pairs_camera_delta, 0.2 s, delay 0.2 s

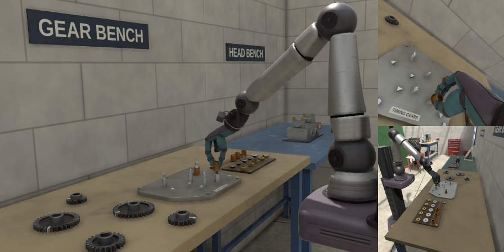R 92 122 1291, 1 99 14, -74 -9 66, 13, tips 15 31 124, 24 57 126, 6 60 125, -10 43 56, -22 42 51. Base. Camera 1241, -3 -99 -14

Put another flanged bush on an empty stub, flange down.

position x=+1 y=+42 z=+6 rotation rx=+0.0 ry=+0.0 rz=+0.1 grip=-13 thumb thumb_x=+2 thumb_y=+17 thumb_z=-5 index index_x=-2 index_y=-8 index_z=-3 middle middle_x=+0 middle_y=-9 middle_z=-4 ring ring_x=+0 ring_y=+0 ring_z=+0 little little_x=+1 little_y=-1 little_z=+1
